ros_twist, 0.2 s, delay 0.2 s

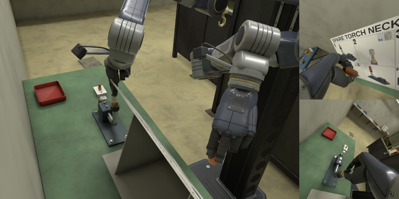R 510 -67 187, 0 0 -100, -19 -98 0, 1, tips 15 35 125, 16 58 125, 6 44 73, -10 40 65, -21 39 58. L 402 269 206, 0 0 -100, -77 -64 0, 16, tips 16 -30 124, 24 -62 126, 6 -61 126, -10 -43 56, -22 -42 51. Base. Camera 720 545 607, -39 -72 -58, -89 45 4

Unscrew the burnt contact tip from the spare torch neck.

right_twist: {linear: {x: 0.001, y: -0.008, z: -0.001}, angular: {x: 0.00, y: 0.00, z: 1.97}}
right_gripper: {position: 0.000}
right_thumb: {thumb_x: 0.000, thumb_y: 0.000, thumb_z: 0.000}
right_index: {index_x: 0.000, index_y: 0.000, index_z: 0.000}
right_middle: {middle_x: 0.000, middle_y: 0.000, middle_z: -0.005}
right_ring: {ring_x: 0.000, ring_y: 0.000, ring_z: -0.006}
right_little: {little_x: 0.000, little_y: 0.000, little_z: 0.000}
left_twist: {linear: {x: 0.000, y: 0.000, z: 0.000}, angular: {x: 0.00, y: 0.00, z: 0.00}}
left_gripper: {position: 0.002}
left_thumb: {thumb_x: 0.000, thumb_y: 0.000, thumb_z: 0.000}
left_index: {index_x: 0.000, index_y: 0.000, index_z: 0.000}
left_middle: {middle_x: -0.004, middle_y: 0.008, middle_z: -0.003}
left_ring: {ring_x: 0.000, ring_y: 0.000, ring_z: 0.000}
left_little: {little_x: 0.000, little_y: 0.000, little_z: 0.000}
cmd_vel: {linear: {x: 0.000, y: 0.000}, angular: {z: 0.00}}
